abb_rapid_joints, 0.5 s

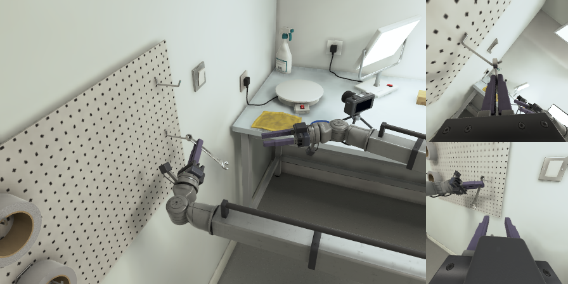R joints 7 59 103 83 -39 -85, 810 -114 1097, 84 53 -7, 53 -85 0, 36. L joints 8 214 218 100 -79 133, 954 72 1156, 34 -92 18, -71 -13 69, 4. Torso joints 626. Camera 438 744 1765, 46 -67 -58, -85 -52 -7
T_ROB_R: MoveAbsJ [7.1,58.9,103.3,83.5,-39.4,-85.0], vmax, fine, tool0;
T_ROB_R: g_MoveTo 36.0;
T_ROB_L: MoveAbsJ [8.4,213.6,217.6,100.5,-78.6,132.6], vmax, fine, tool0;
T_ROB_L: g_MoveTo 3.5;
Set_torso [625.7];

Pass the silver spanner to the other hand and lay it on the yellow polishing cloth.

T_ROB_L: MoveAbsJ [6.9,189.4,193.3,106.7,-69.1,135.4], vmax, fine, tool0;
T_ROB_L: g_MoveTo 0.0;
